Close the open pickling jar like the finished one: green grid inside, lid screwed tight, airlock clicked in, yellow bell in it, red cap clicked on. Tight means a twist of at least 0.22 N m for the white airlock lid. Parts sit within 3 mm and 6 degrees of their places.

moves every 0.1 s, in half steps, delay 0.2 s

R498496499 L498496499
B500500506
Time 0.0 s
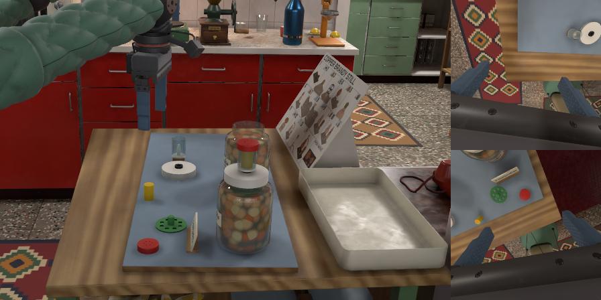C521 R470592519500600500485500401110e406556411 L465576690500600500485500401110e351562729

B500500521
B500500538
B500500546
B500500543
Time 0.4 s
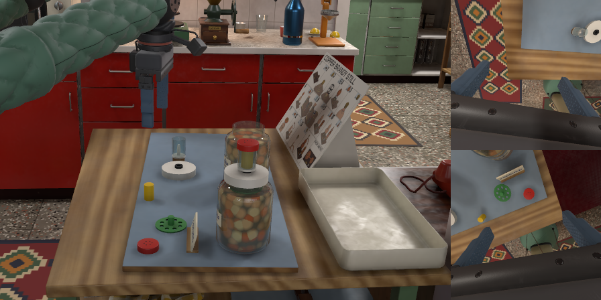C521 R471592526500600500489500401110e409556415 L459576697500600500489500401110e347561730

R497498497 B500500528
hold
hold
hold
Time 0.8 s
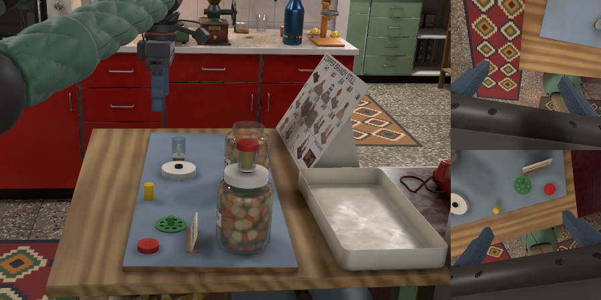C521 R471592546500600499499499400110e423556429 L443577715500600500499500400110e326562736

hold
hold
L494498501
hold
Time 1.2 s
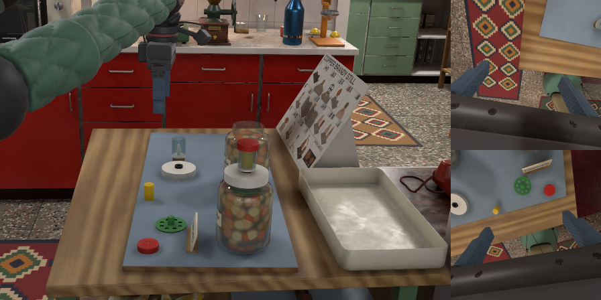C521 R472592545500600500499500400110e423556429 L443576714500600500499500400110e325561736

hold
hold
hold
R498514500500500500460
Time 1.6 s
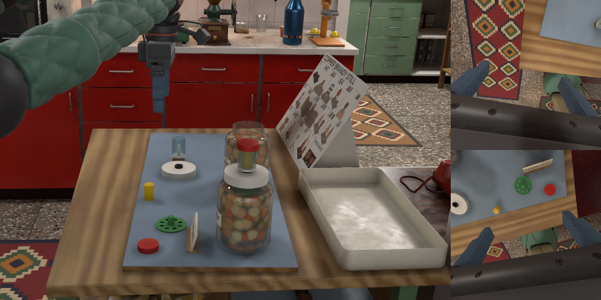C521 R472592545500600500499500400110e423556429 L443576714500600500499500400110e325561736

R500536500500500500460
R504568499502500500460
R508590498502500500460
R508606500500500500460e517558510
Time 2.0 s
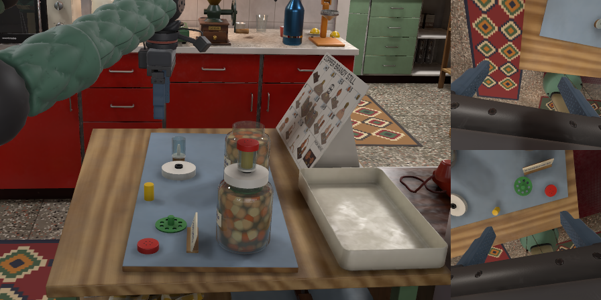C521 R472597545500600500499500400093e424558429 L443576714500600500499500400110e325562736

R506606501500500500472e515554511
R507610502e515558513
R506606501e513560509
R506606501e514562515
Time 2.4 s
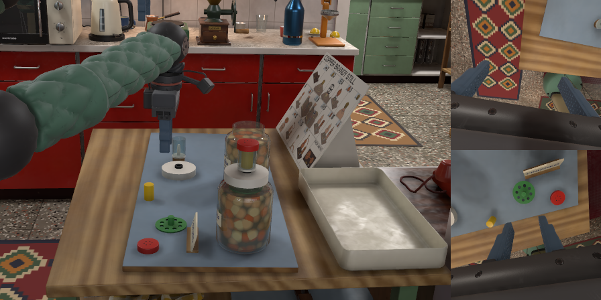C521 R474620546500600500499500400040e426568429 L443576714500600500499500400110e325561736

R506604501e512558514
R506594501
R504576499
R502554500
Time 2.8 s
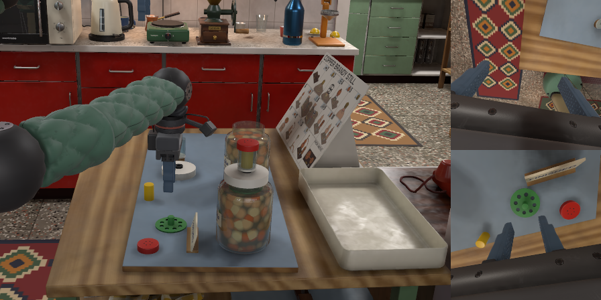C521 R476642546500600500499500400040e427579429 L443576714500600500499500400110e325561736

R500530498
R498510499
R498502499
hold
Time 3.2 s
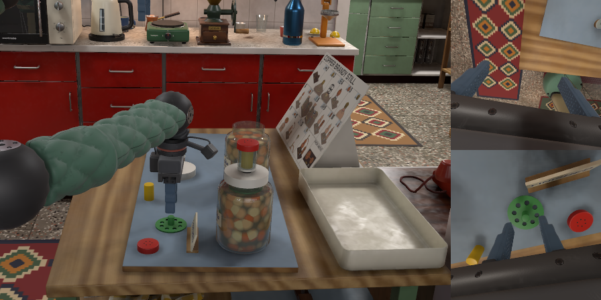C521 R477653546500600500499500400040e428586430 L443576714500600500499500400110e325562736

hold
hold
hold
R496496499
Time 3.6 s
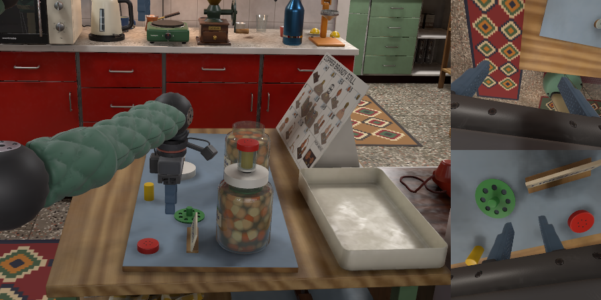C521 R477653546500600500499500400040e428586430 L443576714500600500499500400110e325562736

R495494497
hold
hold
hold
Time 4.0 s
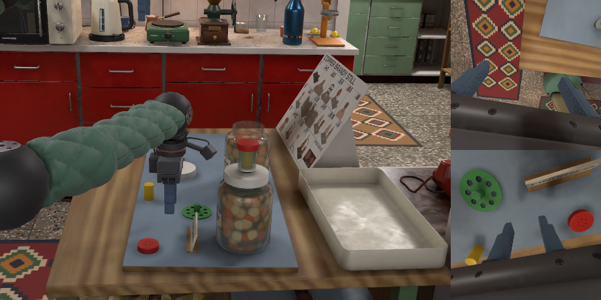C521 R476652546500600500499500400040e428586430 L443576714500600500499500400110e325562736

R503480505
R512462514
R532456540500500498500
R552468562
R558498568
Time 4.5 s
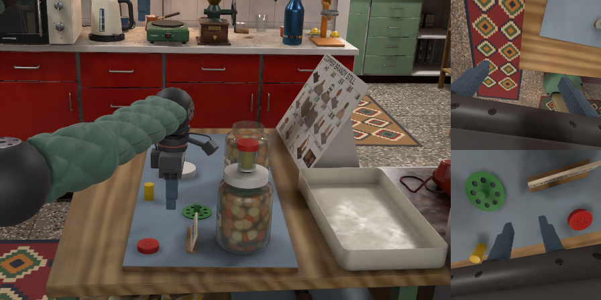C521 R478649548500600500499500400040e428584431 L443576714500600500499500400110e325562736

R549524558
R531534534
R512526514
R500514498
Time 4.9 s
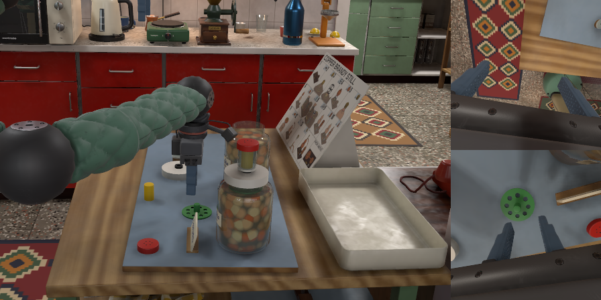C521 R489648561500600500499500400040e434585446 L443577714500600500499500400110e325562736

hold
hold
R500498500
R500500500
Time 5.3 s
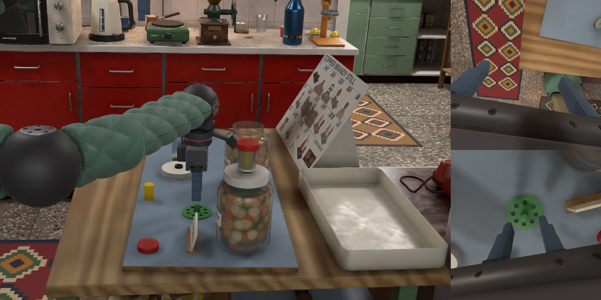C521 R490652562500600500499500400040e434587448 L443576713500600500499500400110e325562736

R498512500
R498524500
R498532500
R498534499
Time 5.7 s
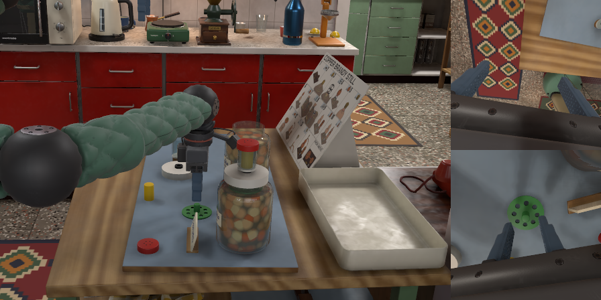C521 R490653563500600500499500400040e435587449 L443576714500600500499500400110e325562736

R498528499
R498518499
hold
hold
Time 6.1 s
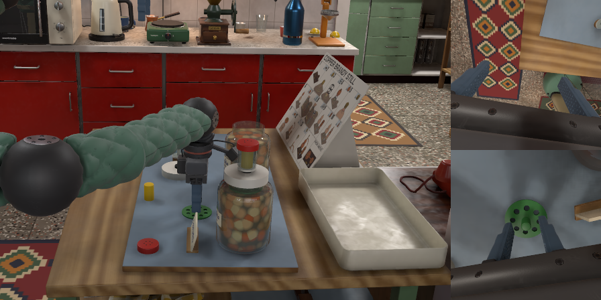C521 R490660563500600500499500400040e435591449 L443576714500600500499500400110e325562736

R498496499500500500460
hold
hold
hold
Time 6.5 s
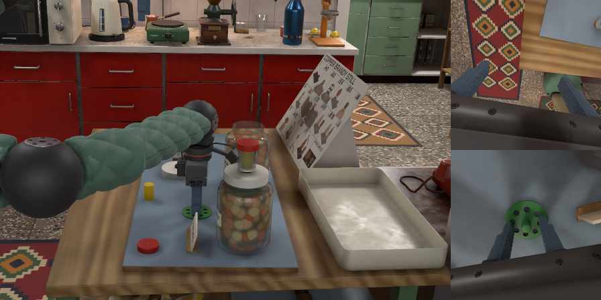C521 R490661563500600500499500400040e435592449 L443576714500600500499500400110e325562736

hold
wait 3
R500478498
R500456500
R503424503e504464517 Le509488496
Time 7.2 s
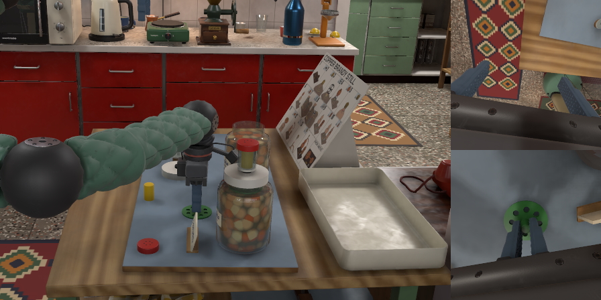C521 R490661563500600500499500400013e435592450 L443576714500600500499500400110e325562736

R505402511
R513386521
R520388532
R528398540
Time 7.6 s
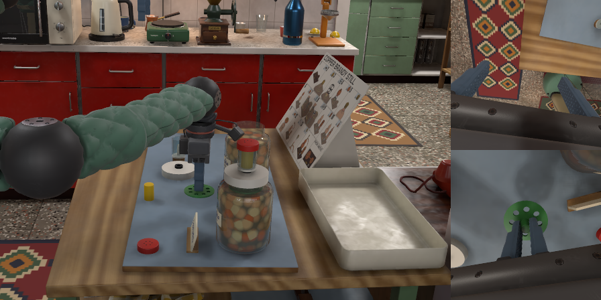C521 R492645565500600500499500400013e435584450 L443576714500600500499500400110e324561736

R535402551
R541412560
R546422569
R551434576
